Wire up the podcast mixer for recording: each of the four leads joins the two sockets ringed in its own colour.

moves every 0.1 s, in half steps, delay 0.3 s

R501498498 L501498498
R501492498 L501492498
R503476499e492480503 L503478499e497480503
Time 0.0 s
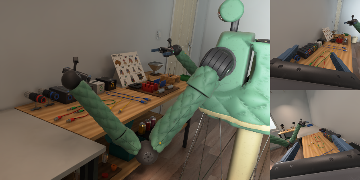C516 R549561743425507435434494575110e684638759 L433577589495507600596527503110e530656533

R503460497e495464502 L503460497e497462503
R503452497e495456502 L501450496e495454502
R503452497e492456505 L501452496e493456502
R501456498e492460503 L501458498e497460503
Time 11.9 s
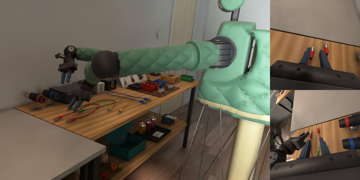C516 R405602624502572430414536535029e531565683 L424632589457575449419493558030e480545503

L504496501
hold
R508494501 L504512501505500498500
L506538500516498491500
L507552498517496489500
L503550499
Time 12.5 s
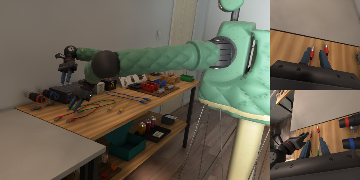C516 R405602624502572430414536535029e531565684 L424631589457575450419493558030e480545503

L499540502503500499500
L501530503e494518521
L501516503e493508517
L503504503
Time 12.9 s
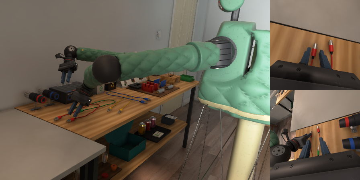C516 R406602624502572430414536535029e531565684 L424642589462581456418492556030e481550502

hold
hold
L503496499500500500470
hold
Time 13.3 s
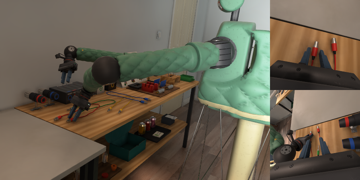C516 R406602624502572430414536535029e531566684 L424646589462582456418492556030e481550503

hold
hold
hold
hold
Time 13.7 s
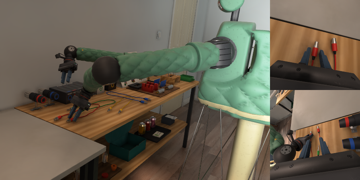C516 R406602624502572430414536535029e531566684 L424646589462582456418492556018e481550503

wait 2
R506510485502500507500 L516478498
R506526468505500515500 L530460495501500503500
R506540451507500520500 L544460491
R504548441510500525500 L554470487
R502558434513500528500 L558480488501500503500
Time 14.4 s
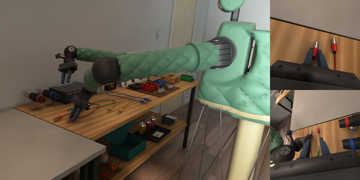C516 R406605621500572431412533535029e532569684 L426644589462582456418492556018e482549500

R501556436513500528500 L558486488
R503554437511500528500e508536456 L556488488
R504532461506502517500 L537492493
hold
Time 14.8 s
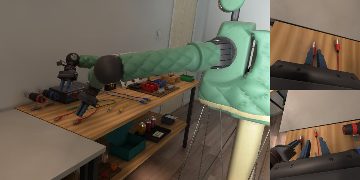C516 R405617608486577437408513537029e535579683 L437638586460581457418489556000e485548494

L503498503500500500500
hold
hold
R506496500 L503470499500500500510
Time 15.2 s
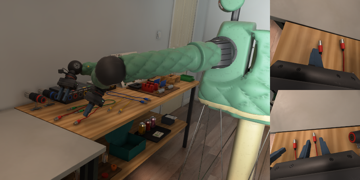C516 R405623601477577441408502538029e537583681 L443637585460581457418489556000e486548492

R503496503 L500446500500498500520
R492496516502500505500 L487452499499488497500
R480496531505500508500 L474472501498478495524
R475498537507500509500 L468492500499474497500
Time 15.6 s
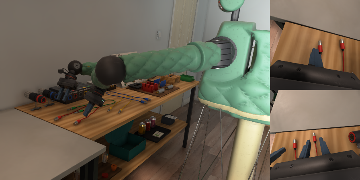C516 R406623601478577440407502538029e537583682 L443634585460581458418489556000e486546491

R474498535507500509500 L468502500500476500500
R482498525505500508500 L477506499502482501500
R491496518504500506500 L486506499502486501500
R498494510503500503500
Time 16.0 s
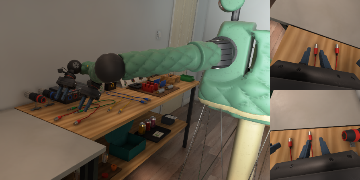C516 R401624608473578443407496538029e535580682 L437630585469582451410492543030e484546495

L502498501
L504496501499500502500
hold
L502502501
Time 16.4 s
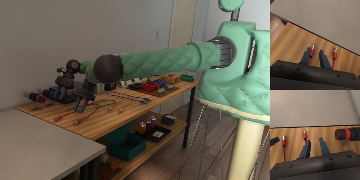C516 R398624611471579446408491537029e535579682 L434631584473582450407491535030e483547496

L504526500500502500500e495510513
L507548498499504502500
L503550499
L500544500
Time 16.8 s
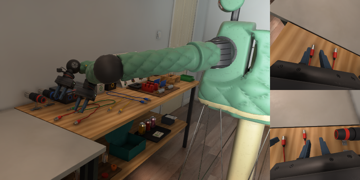C516 R398624611471579446408491537029e535579682 L434632585473582450407491535030e483548497

L499532502
L503522503
L501510503
hold
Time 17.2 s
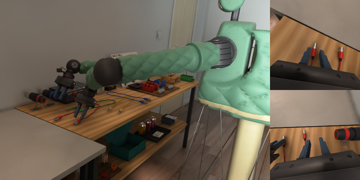C516 R398624611471579446408491537029e535579682 L434642584472582450407490537030e483551499

hold
L504496501500500500470
hold
L502496501
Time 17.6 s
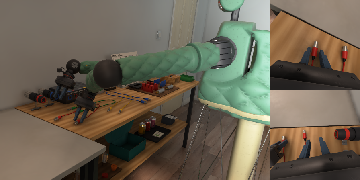C516 R398624611471579446408491537029e535579682 L434646585472582450407490537030e483553500

hold
hold
hold
R513502484501500503500 L521484495503500503500
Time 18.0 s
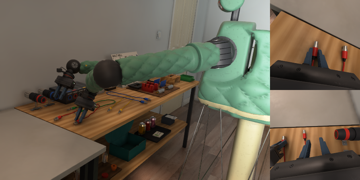C516 R398624611471579446408491537029e535579682 L434646585472582450407490537017e483553500

R520508465500502504500 L542474491503500508500
R527512448500500504500 L559476486505500510500
R528516444502500505500 L566482485504500512500e512494475
R525518447502500505500 L559488486503500510500e510498480
R520512459500500504500 L547492490502500507500
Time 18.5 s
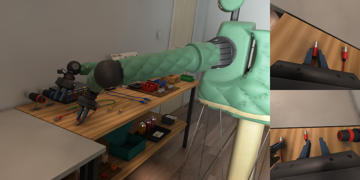C516 R400626605469578446408490538029e536583682 L439643583468582452408486537017e485552494

R516508470 L534496494502500505500
R514506480499500502500 L526496495502500505500
L514496497
R505496498
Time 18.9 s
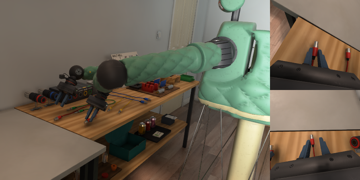C516 R404630595466578447408486538029e538587680 L451641580463580454409479536017e488551489

L504496501
hold
R504500501
R505522498498502499500
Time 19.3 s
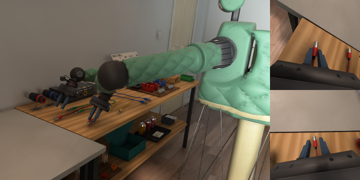C516 R405631593466578447408486538029e538587679 L453641580461580454410477536017e488552488

R508546495497504497500
R505552498497504497500
R502544501
R500532504
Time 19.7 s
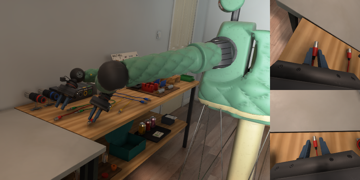C516 R406635592466577446409487539029e539590678 L453641580461580454410477536017e489552488

R501522503
R501510503
hold
hold
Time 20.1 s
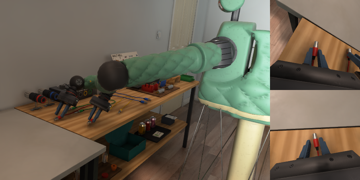C516 R405645592466577446409488540029e540592675 L453641580461580454410477536017e488552488

R504494501500500500470
hold
hold
hold
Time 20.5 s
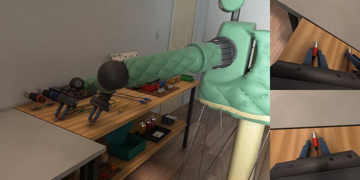C516 R405646592467577446409488540029e540592674 L453641580461580454410477536017e488552488

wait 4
R506492502
R507490503
hold
R504494500
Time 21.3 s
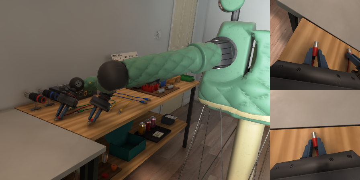C516 R405646592467577446409489540017e540592674 L453641580461580454410477536017e488552488

hold
hold
R503462503 L500464500
R503432510500504500500e490478498 L494432504500504500500
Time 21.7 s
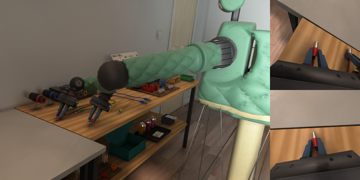C516 R406645592467577446409489540017e540592675 L453641580461580454410477536017e488552488

R497424531501516498500e491476512 L475414514500516496500
R493436551501528496500e491478522 L454414525499528491500
R487440566502536494500 L437412529497536490500
R487446572501538492500 L430416531497540490500
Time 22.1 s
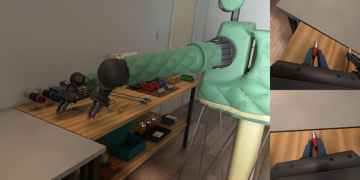C516 R405635595464578448411489545017e539590680 L451630581460581457411478541017e489547486

R487448572501540492500 L430420531497540490500
R487452572501540492500 L429422533497542490500e490468513
R488452575500542494500 L427424534495544490500
R489456579498544493500 L427428534494544489500
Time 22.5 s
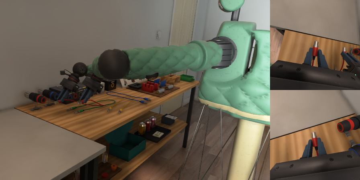C516 R402624610456580461427493568017e539585691 L436613587456584467425486565017e488539486

R487462583499546491500 L423440537494546489500e483476528
R489470588499548491500 L419454537493550491500e481480533
R499482581499548497500e501496509 L428484532493550497500e485496528
R508490578499550502500 L436510527496550505500e489510517
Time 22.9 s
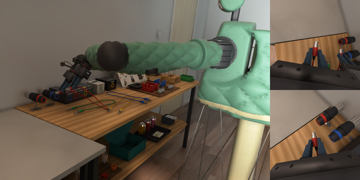C516 R399616625450583474449497586017e539581697 L421599594455586477446494584017e487533488

R521498573503550503500 L446530524499550513500e496518505
R528498571506548507500 L453540521502552516500
R530502567508548507500 L460542519505550515500
R531502570509550505500e505492515 L459546518505550515500
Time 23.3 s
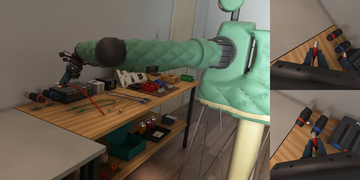C516 R399613645445583496489497599017e542581706 L403599601448585494486498599017e485531491

R530502565509548505500e496466520 L460544519508550514500
R532502568509546504500e491450522 L462544520508548514500
R529500558507540503500e490452515 L469538518508542512500
R525500551506534502500e486460503 L476532517507536509500
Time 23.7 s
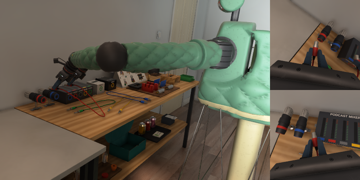C516 R405614658443580518521492598017e544582712 L394608605442580515519496598017e486534489

R520498536504526501500e489472496 L485524511507526505500
R514496525504518500500e488480487 L491516507505518504500
R510498513e489492483
R506496502500502500500e493498484
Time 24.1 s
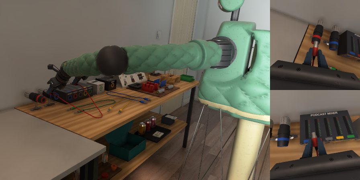C516 R410615670450577539549488586017e544570720 L386616609444574538549493587017e487538488

Re491504479 L504496501
hold
R502496501
hold
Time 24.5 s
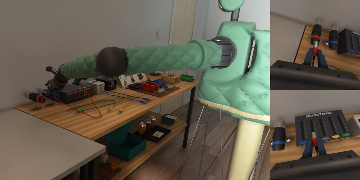C516 R411615672452577542553487584017e543569720 L386617609445573540552492585017e487539488

hold
hold
R526510489e493490495 L507512498497502492500
R546526475e500492504 L512530496492502486500
R553546473e504518500 L511540498491502486500
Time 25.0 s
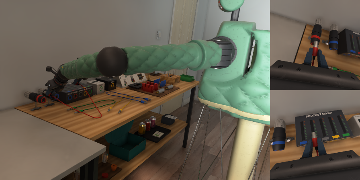C516 R411615672452577542552487584017e543569720 L386617609445573540552492585017e487539488

R549562474 L509542499491500486500
R529568486 L504534500493500491500
R508560497 L501520503
R497544503 L497508503
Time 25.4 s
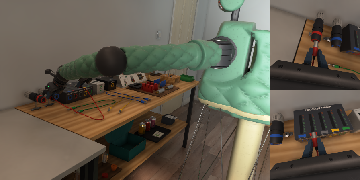C516 R420623667452577542552487584017e546571724 L387625609452580537552492585017e485539492

R493528506 L493502506500500500500
R490510509 L490498509
R490498509 L490496509
R489494511 L490496509
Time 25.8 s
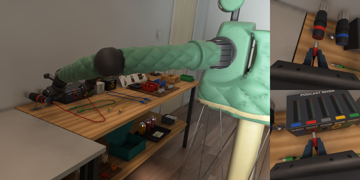C516 R421636666452577542553487584017e546576721 L386630609454582535552492585017e484540494

R490496509 L492496510
R493496506 L495496507
hold
hold
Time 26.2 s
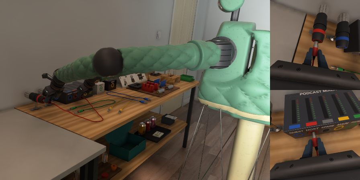C516 R418637668452577542552487584017e546575720 L383630611455582535552492585017e482541497

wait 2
R498496506
hold
R497498503
R497496501
R499494504
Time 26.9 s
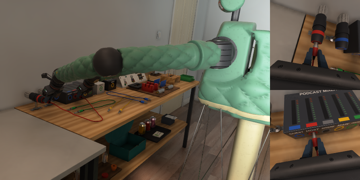C516 R418637668453578542552487584017e546576720 L383630612455582536553492585017e482541498

R500492506
R502494507
R502494507
R501496509
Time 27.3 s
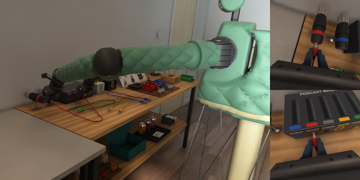C516 R418637668452578541552487584017e546576720 L383630612455582536553492585017e482541498

hold
R501500509
R500502506
hold
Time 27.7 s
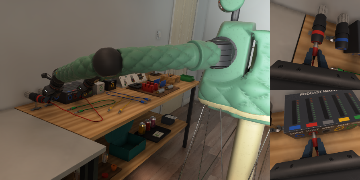C516 R418636668452577541552487584017e546575721 L383630612455582536553492585017e482541498

R497500503
R496498500
R496498500
R497496501
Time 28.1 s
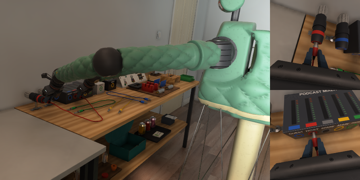C516 R418637668452577542552487584017e546576720 L383630612455582536553492585017e482541498

R497494503
R497490501
R499490504
R499488504
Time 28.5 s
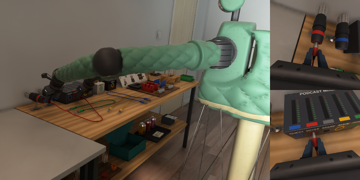C516 R418637668453577542553487584017e545576720 L383630612455582536553492585017e482541498

R500490504
R502490507
R503494510
R503498510
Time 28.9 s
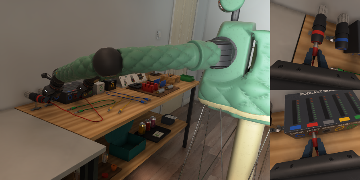C516 R418636668453578541552487584017e545575720 L383630612455582536553492585017e482541498

R503500510
R503500510
R501502509
hold
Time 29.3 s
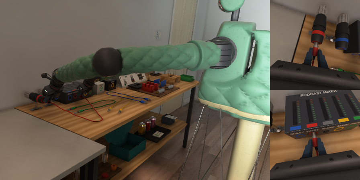C516 R418636668452577541552487584017e546575721 L383630612455582536553492585017e482541498

R498502506
R498502506
R499504504
hold
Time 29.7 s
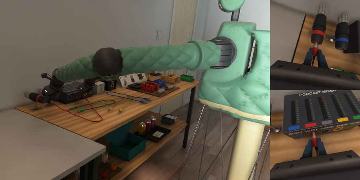C516 R418636669452577541552487584017e546576721 L383630612455582536553492585017e482541498

R497502503
hold
R497498503
R497496501
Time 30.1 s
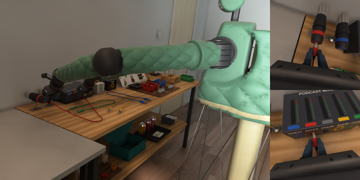C516 R418637668452577542553487584017e546576720 L383630612455582536553492585017e482541498

R496496500
R496498500
R497496501
R497494501
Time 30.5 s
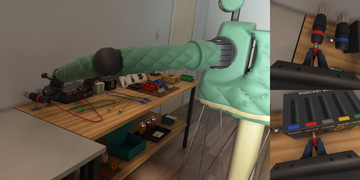C516 R418637668453577542553487584017e546576720 L383630612455582536553492585017e482541498

R501494503
R501494503
R499496504499500502500
hold
